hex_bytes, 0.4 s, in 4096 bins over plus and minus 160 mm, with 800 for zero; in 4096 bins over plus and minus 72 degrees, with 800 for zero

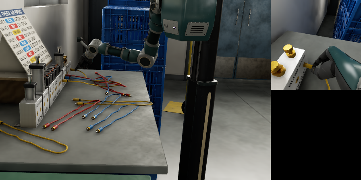R -346 438 1901, -57 82 -8, -2 8 100, 0, tips 15 38 124, 16 54 126, 6 43 68, -10 40 61, -21 40 55. Base. Camera 492, 1 28 96, 100 -5 0

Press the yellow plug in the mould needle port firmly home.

8707F4811800800800FFF8097FE8118087FA80C8008017CF80180C7E17FC8137DF7FD8017FD
